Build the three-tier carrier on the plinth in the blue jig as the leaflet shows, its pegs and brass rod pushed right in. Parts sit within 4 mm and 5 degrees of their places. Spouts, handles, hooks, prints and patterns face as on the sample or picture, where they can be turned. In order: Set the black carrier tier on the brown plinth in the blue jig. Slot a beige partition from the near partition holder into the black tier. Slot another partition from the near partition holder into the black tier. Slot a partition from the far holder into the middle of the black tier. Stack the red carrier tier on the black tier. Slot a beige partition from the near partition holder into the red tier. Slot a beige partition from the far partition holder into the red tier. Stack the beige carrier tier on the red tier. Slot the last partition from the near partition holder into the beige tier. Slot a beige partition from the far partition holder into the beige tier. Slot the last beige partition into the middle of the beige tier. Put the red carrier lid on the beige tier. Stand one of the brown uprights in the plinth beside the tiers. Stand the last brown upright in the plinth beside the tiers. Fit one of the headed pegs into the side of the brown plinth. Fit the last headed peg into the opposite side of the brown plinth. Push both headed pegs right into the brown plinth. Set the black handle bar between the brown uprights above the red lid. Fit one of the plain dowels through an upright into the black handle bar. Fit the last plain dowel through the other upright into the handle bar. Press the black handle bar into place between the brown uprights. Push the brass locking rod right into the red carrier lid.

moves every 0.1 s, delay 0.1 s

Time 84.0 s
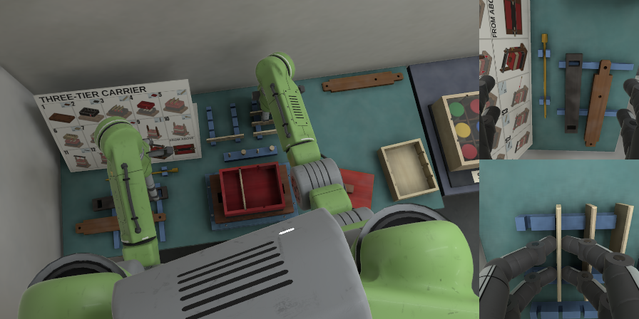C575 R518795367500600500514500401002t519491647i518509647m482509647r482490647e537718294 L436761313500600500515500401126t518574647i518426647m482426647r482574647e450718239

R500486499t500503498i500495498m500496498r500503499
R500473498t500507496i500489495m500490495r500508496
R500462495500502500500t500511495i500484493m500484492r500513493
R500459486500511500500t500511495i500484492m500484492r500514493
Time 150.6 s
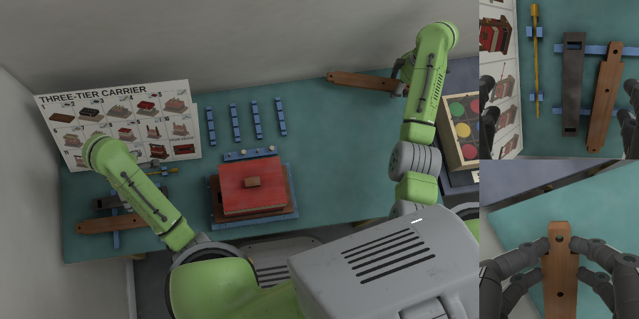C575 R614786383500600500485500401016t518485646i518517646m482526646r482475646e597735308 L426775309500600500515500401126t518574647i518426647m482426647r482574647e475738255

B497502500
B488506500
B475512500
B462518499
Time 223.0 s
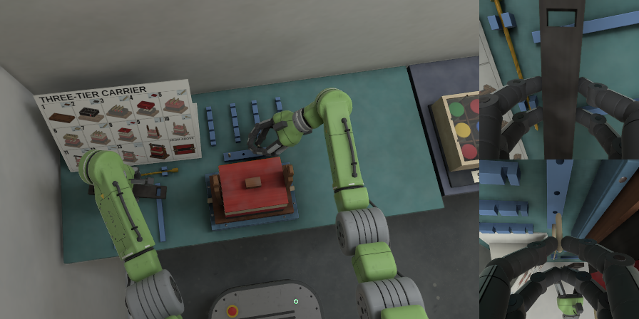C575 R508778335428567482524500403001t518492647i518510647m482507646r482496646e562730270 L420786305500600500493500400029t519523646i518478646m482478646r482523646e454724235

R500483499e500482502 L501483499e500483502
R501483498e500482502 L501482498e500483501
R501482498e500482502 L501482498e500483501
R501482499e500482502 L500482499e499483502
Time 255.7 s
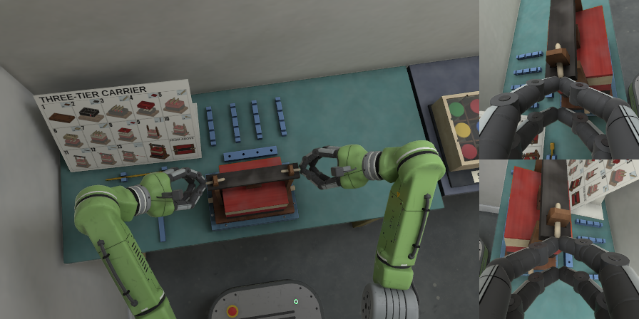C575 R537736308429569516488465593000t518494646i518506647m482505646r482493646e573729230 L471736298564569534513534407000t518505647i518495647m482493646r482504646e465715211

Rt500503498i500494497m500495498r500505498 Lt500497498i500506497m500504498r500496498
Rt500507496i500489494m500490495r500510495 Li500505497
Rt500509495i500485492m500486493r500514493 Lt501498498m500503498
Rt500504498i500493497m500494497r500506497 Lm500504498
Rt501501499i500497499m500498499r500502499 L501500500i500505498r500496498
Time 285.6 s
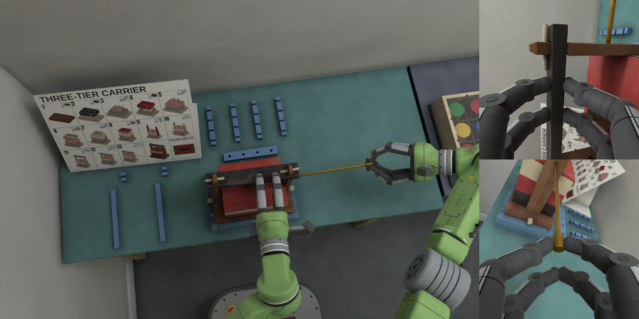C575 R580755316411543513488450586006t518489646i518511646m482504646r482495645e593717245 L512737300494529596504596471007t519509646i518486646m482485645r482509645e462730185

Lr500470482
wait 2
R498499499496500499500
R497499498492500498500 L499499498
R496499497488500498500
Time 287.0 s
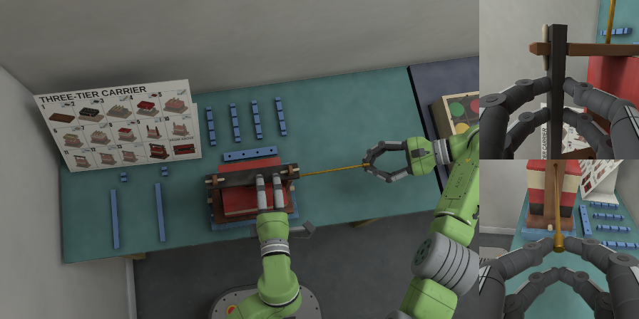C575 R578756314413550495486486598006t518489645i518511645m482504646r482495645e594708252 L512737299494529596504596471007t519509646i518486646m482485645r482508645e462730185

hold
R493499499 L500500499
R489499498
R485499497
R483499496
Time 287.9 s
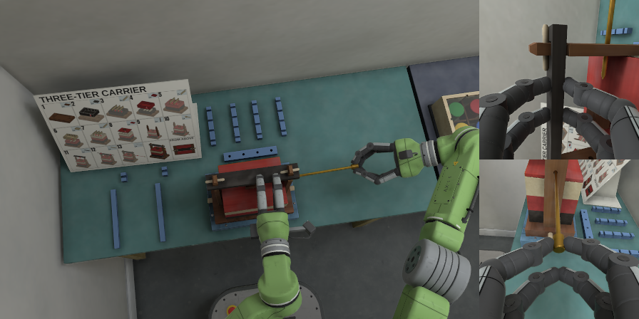C575 R570755313413550495486486598006t518489645i518511645m482504646r482495645e590710249 L512737299494529596504596471007t519509646i518486646m482485645r482508645e462730185

R484499497
R487499497
Ri500468481
R495499498
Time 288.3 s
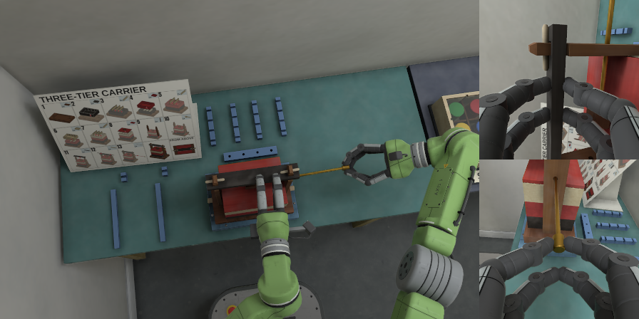C575 R565755312413550495486486598006t518489645i518511645m482504646r482495645e587711246 L512737299494529596504596471007t518509646i518486646m482485645r482508645e462730185

hold
hold
R495500499
R492500498
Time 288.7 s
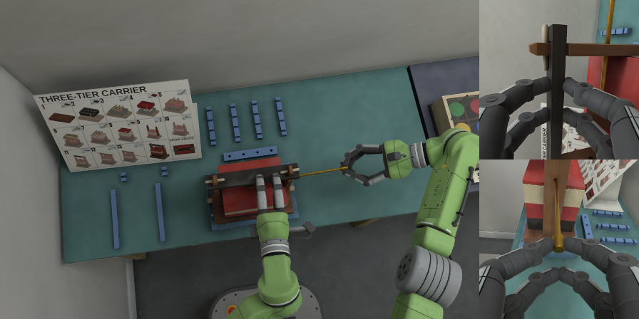C575 R564755312413550495486486598006t518489645i518511645m482504646r482495645e587711246 L512737299494529596504596471007t518509646i518486646m482485645r482508645e462730185

R490501497
R489501497
R489500497 Lt500476486r500472484
R491500498
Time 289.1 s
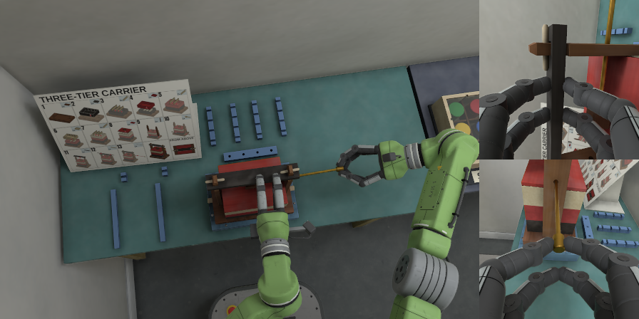C575 R561756312413550495486486598006t518489645i518511645m482504646r482495645e586712245 L512737299494529596504596471007t518509646i518486646m482485645r482508645e462730185

R494500498
hold
hold
R493500498 L501500499
R488500497
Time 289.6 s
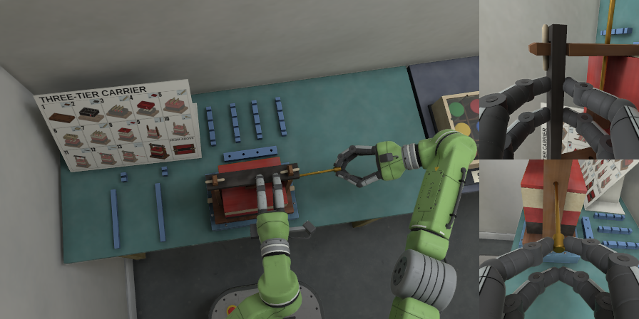C575 R560756312413549495486486598006t518489645i518511645m482504646r482495645e585712244 L512737299494529596504596471007t518509646i518486646m482485645r482508646e462730185

R483499496
R480499495 L501500498
R479500495
R478500495
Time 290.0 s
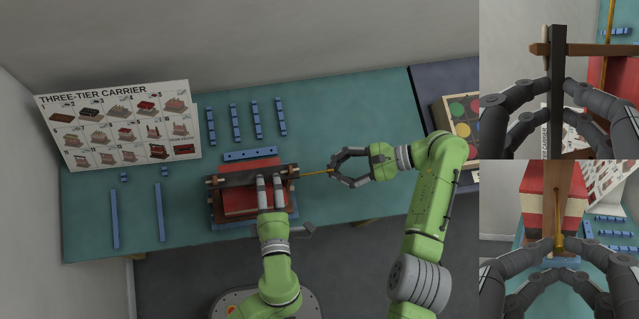C575 R555756311413550495486486598006t518489645i518511645m482504646r482495645e582714242 L512737299494529596504596471007t518509646i518486646m482485645r482508646e462730186

R478500495
R478500494
R478500494
R479500495
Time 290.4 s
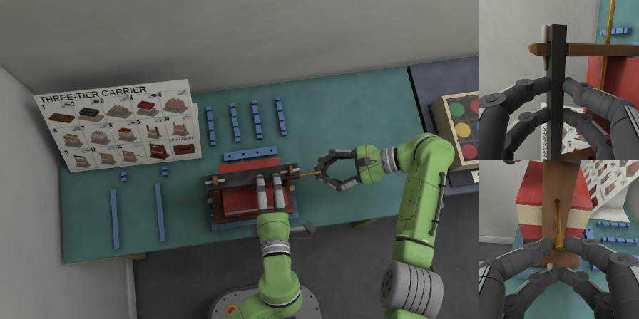C575 R547756309413550495486486598006t518489645i518511645m482504646r482495645e579715239 L512737299493529596504596471007t518509646i518486646m482485645r482508646e462730186

R482500496
R486500496
R491500497
hold
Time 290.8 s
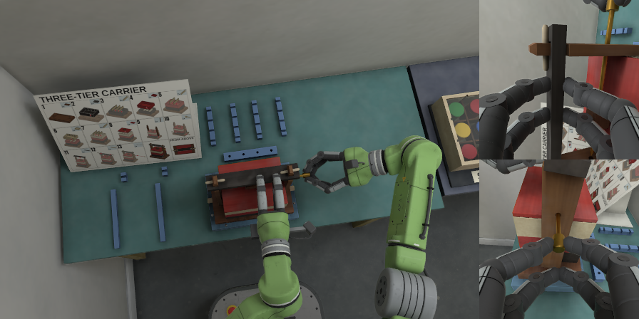C575 R541756308413550495486486598006t518489645i518511645m482504646r482495645e577716237 L512737299494529596504596471007t518509646i518486646m482485645r482508646e462730186

Lt500476485r500473485
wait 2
R496500498
R495500498
R493500498
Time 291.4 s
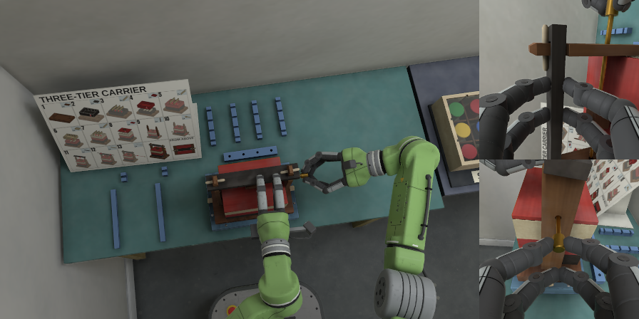C575 R540756308413549495486486598006t518489645i518511645m482504646r482495645e576716236 L512737299493529596504596471007t518509646i518486646m482485645r482508646e462730186

R491500497
R491500497
R493500497
hold
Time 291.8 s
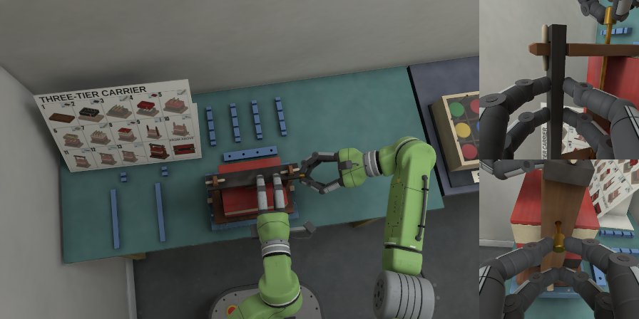C575 R537756308413549495486486598006t518489645i518511645m482504646r482495645e576717236 L512737299493529596504596471007t518509646i518486646m482485645r482508646e462730186

Re500508500 Le501506501
Re499509499 Le501505501
hold
L501500499
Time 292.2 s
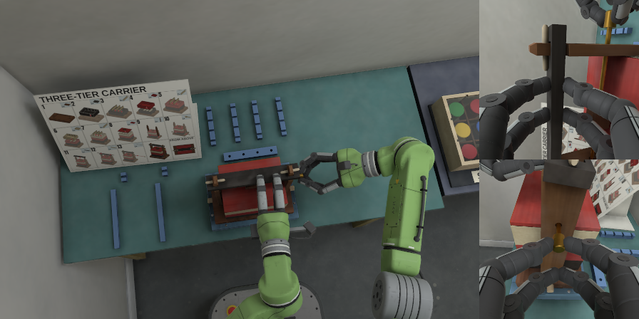C575 R537756307413549495486486598006t518489645i518511645m482504646r482495645e575718235 L513737299493529596504596471007t518509646i518486646m482485645r482508646e462731186

Rt500516493i499475487m500476486r500524487
R498500499t500505498i500491497m500491496r500509496
R499500499t500499500i500501500m500501500r500499500
R500500499m500501500
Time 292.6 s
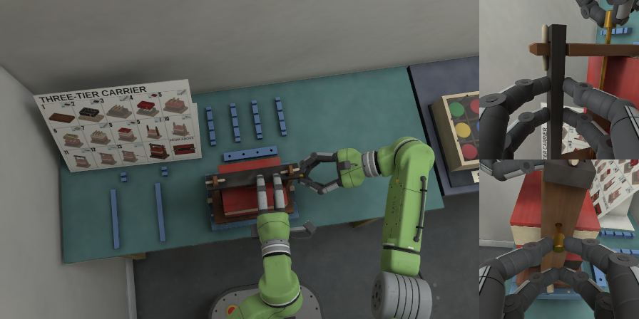C575 R537756307413549495486486598007t518488646i518511645m482504646r482494646e575719235 L513737299493529596504596471007t518509645i518486646m482485645r482508646e462731186

R502500499t500499500i500502500m500501500r500499500
R505500499t500498500i500502500m500502500r500498500 Lt500476485i500533482r500474486
R508500500499500500500t500499501i500502501m500497500r500502501
R510500500494500499500t500503499i500496499m500494498r500505498
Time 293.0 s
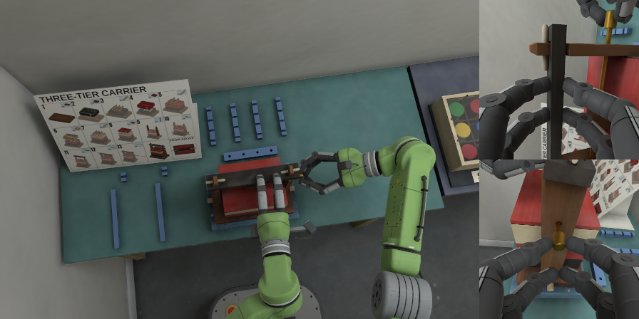C575 R538756307413549495486486598012t518486646i518514646m482507646r482492646e576719235 L513737299494529596504596471007t518509645i518486646m482485645r482508646e463731186

R509499500490500498500t500513495i500482493m500482491r500518491
R505499500492500498500t500521490i500471485m500471482r500529482
Rt500500502i500501502m500499501r500503501
Rt500498503i500503504m500500501r500502501
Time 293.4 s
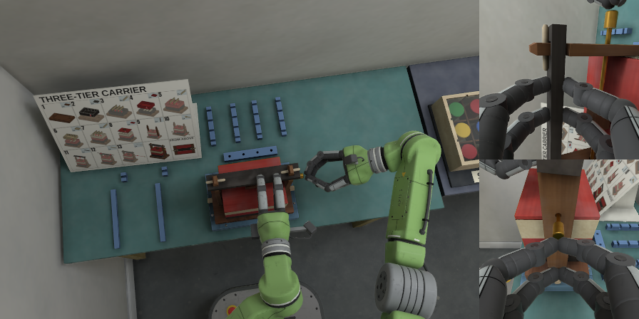C575 R541756308414550490486496599000t518494643i518505643m482504646r482494645e577716239 L513737299494529596504596471007t518509645i518486646m482485645r482508646e462731186

Rt500500502i500502503
R497499498t500503501i500498501
R494500498t500501500m500495498r500505498
R492500498t500510495i500485493m500481491r500518491
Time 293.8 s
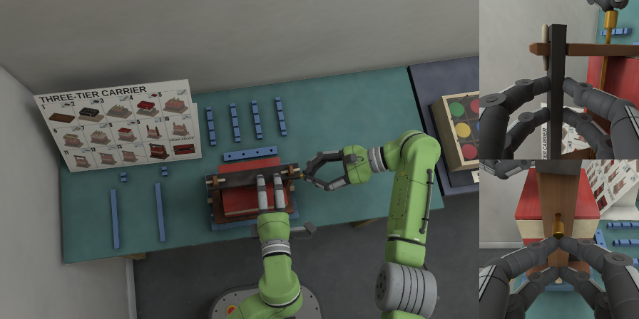C575 R541756308414550490486497599000t518493646i518508647m482506648r482493647e577716239 L513737299494529596504596471007t518509645i518486646m482485645r482508646e462731186

R489500497t500517490i500474484m500470482r500530482
R487500497t500521487i500468479m500465477r500535477
R486500496r500534477
R487500497
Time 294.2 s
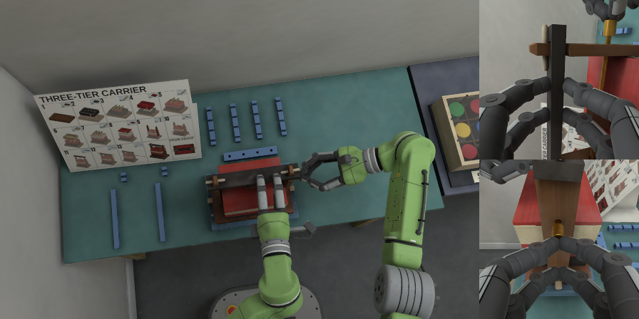C575 R538756307414551490486497599000t518494646i518507646m482504647r482495647e576717238 L513737299493529596504596471007t518508645i518486646m482485645r482508646e462731186

R490500497
R491500497
hold
hold
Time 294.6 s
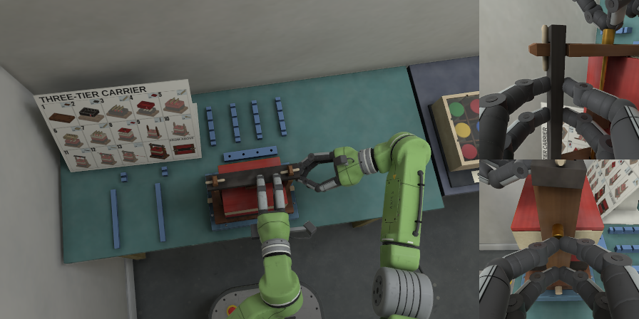C575 R536756307414550490486497599000t518494645i518507646m482504647r482495647e575717237 L513737299493529595504596471007t518508645i518485646m482485645r482508646e462731186

R495500498 L501500499502501499500
R498500498 L501500499505500500500
R502500499 L500501499506500500500t500475484m500531483r500475487
R506499500 L500501499507501500500
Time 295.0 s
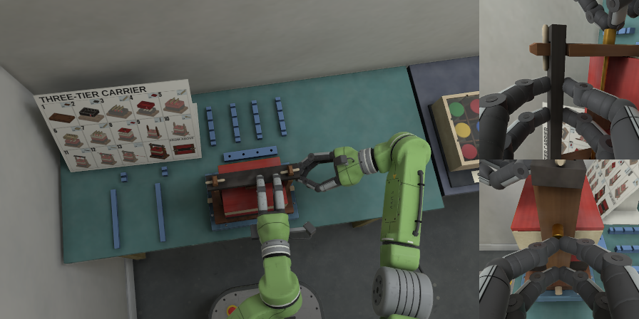C575 R536756307414550490486497599000t518494645i518507646m482504647r482495647e575717238 L512737299493526596504597475007t518508645i518486646m482485645r482508646e462732186

R508499500t500518490i500472483m500470481r500531481 L499501499507500501500
R509499500r500530481 L499501499506500501500t500481489i500526487m500525488r500481491
R506498500t500509494i500482489m500480487r500520487 L500500498t500494497i500510497m500509497r500493498
R503499499t500494499i500501497m500501496r500500496 Lt500501500i500501500m500500499r500501500
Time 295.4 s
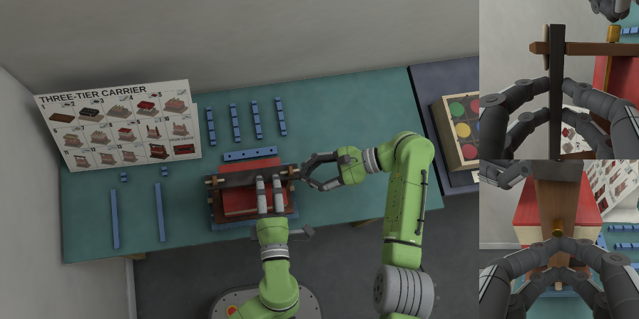C575 R538756307414551490486497599000t518496645i518506646m482504647r482495647e576716239 L512737299493516598502599484007t518508645i518485646m482485646r482508646e461733185

R501499499t500484502i500515501m500516500r500485500 Lt500502500i500499499m500499499r500501500
Rt500485502i500517502m500517501r500484501 Lt500502500i500499499m500499499r500502499
Lt500502500i500499499m500499500r500502500
Lt500507500i500495500m500495500r500507500
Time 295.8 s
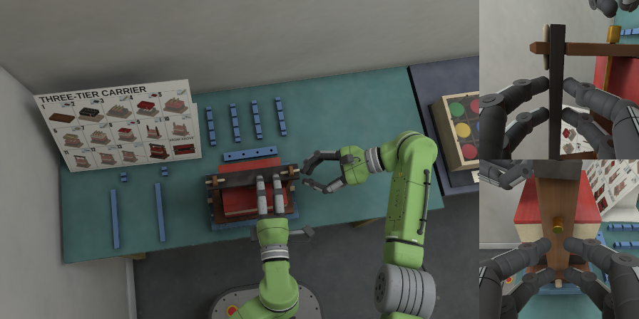C575 R539756307414550490486497599017t518482646i518516646m482516646r482485646e576716239 L512737299494516599502599484012t518511645i518483646m482482646r482510646e460733185

Rm500502500 Lt500511501i500491500m500491501r500513501
Lt500510501i500493500
Lt500506501i500497500m500496500
Lm500501500
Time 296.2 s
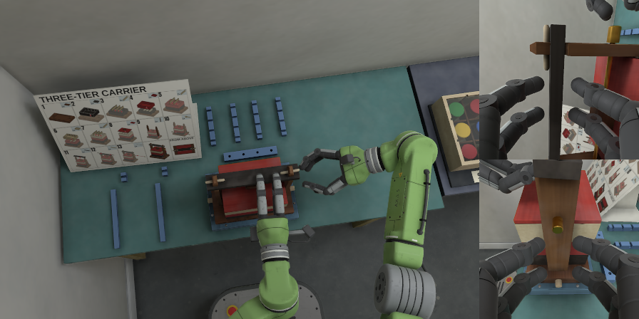C575 R539756307414550490486497599027t518479646i518522647m482522647r482478647e576716239 L512737299494516599502599484029t518521646i518476646m482475646r482520646e460733185

Lt500502500i500501500
Lt500501500r500501500
L500500499
L499502499
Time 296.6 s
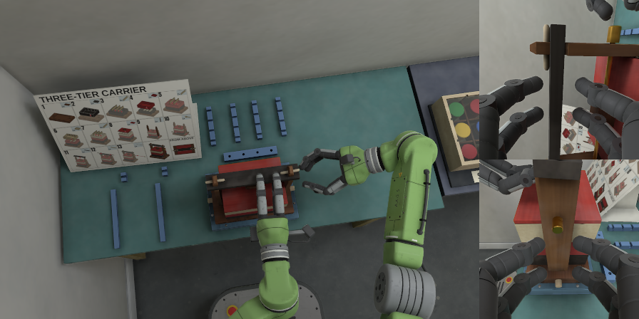C575 R539756307414550490486497599027t518479646i518522647m482522647r482478647e576716239 L512737299494516599502599484032t518524646i518476646m482476646r482523647e460733185

L499504498
L499505498
L500505499
hold
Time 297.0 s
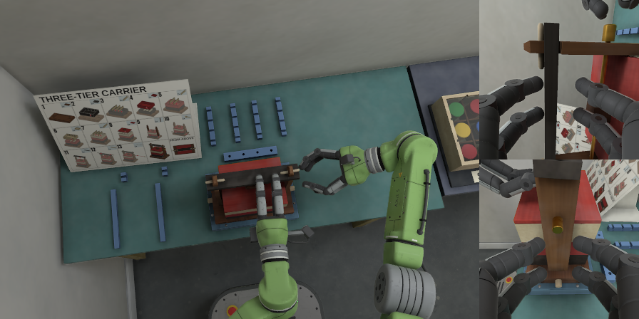C575 R539756307414550490486497599027t518479646i518522647m482522647r482478647e576716239 L512739299493516599502599484032t518524646i518476646m482476646r482524647e460734184

L501502499
Lm500502500
Li500502500m500503500
Li500503500
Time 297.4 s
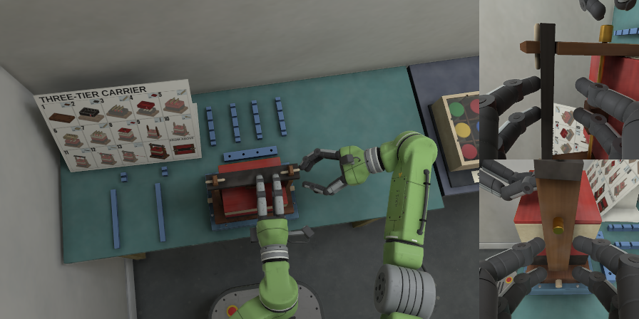C575 R539756307414550490486497599027t518479646i518522647m482522647r482478647e576716239 L512740299493515599503599485034t518524646i518474647m482474647r482524647e460734185

Lm500504500
L500500499i500504500
R504499500 L500498499m500505499
R510498501 L500496497
R517497502 L501494491i500503499m500504499
R525497502t500496500i500504500m500504500r500496500 L500493483m500503499
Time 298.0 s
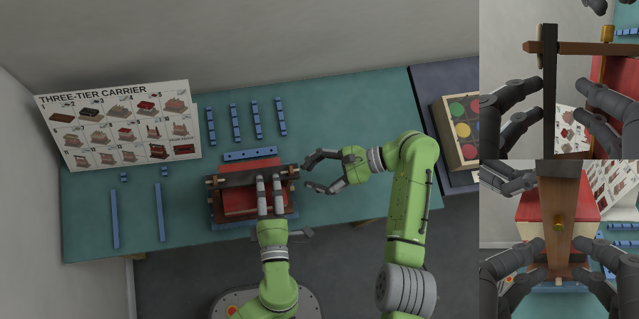C575 R541755308414550490486497599027t518479646i518522647m482522647r482478647e577716239 L512739299493516599503599485031t518524646i518476647m482476647r482524647e460734184

R534496503t500490500i500509500m500510500r500490500 L498493477i500499500m500500499
R541495505t500485500i500514500m500514500r500486500 L492495473t500504500i500495500m500495500r500504500
R544496506t500483500i500517500m500517500r500483500 L481496472t500509500i500489500m500488501r500509500
R540497505500500500500i500513500m500513500r500487500 L472496473t500514500i500485500m500484501r500514500
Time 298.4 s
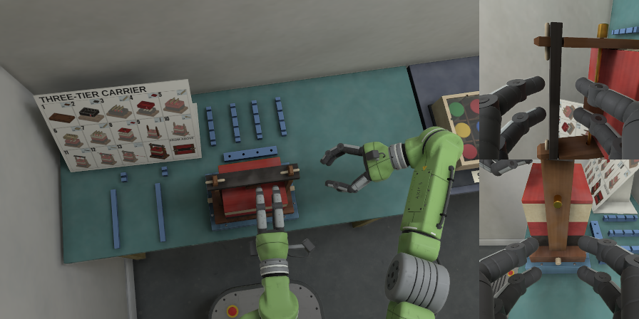C575 R555754310414550490486497599045t518469647i518530647m482530647r482470647e583712244 L511737290494516599502599484032t518525646i518477647m482477646r482525647e454732182

R528498503 L469496475t500515500i500484500m500483500r500516500
R516499501 L472497477
R507499499 L480498483
L488498490i500497500
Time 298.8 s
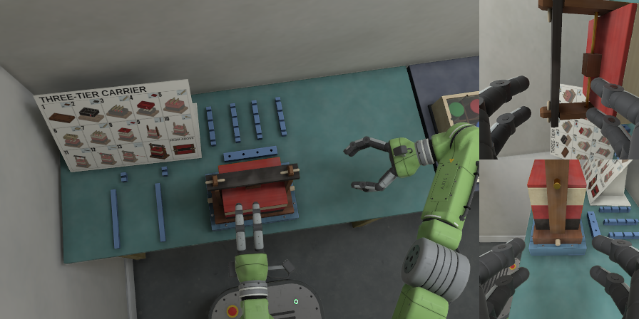C575 R568753312414550490486497599069t518458646i518542647m482542647r482458647e589707250 L499735279494516599502599484065t518541646i518460647m482459646r482541647e440725173

hold
hold
hold
hold
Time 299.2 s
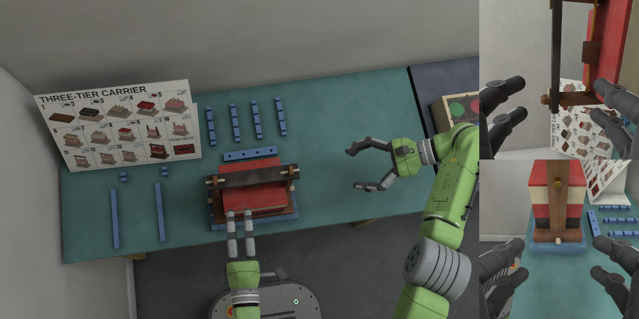C575 R569753311414550490486497599069t518458646i518542647m482543647r482457647e590707250 L496735277494516599502599484069t518543646i518457647m482457646r482543647e437724172

hold
R499499499
hold
hold
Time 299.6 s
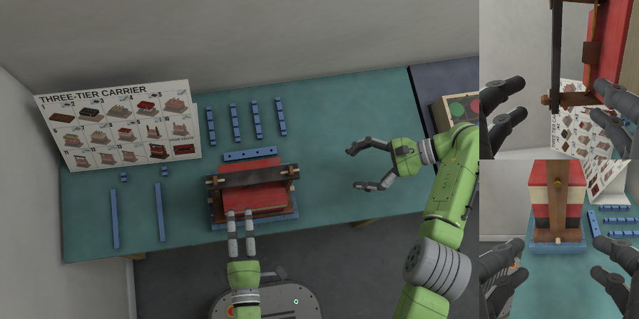C575 R569753311414550490486497599069t518458646i518542647m482543647r482457647e590707250 L497735277493516599502599484069t518543646i518457647m482457646r482543647e437724172

hold
hold
hold
hold
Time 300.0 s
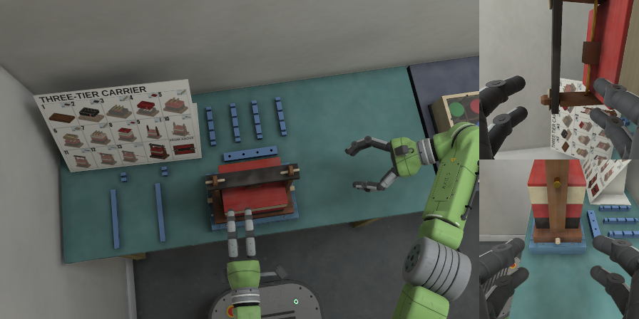C575 R569753312414550490486497599069t518458646i518542647m482543647r482457647e590707250 L497735277494516599502599484069t518543646i518457647m482457646r482543647e437724172

done
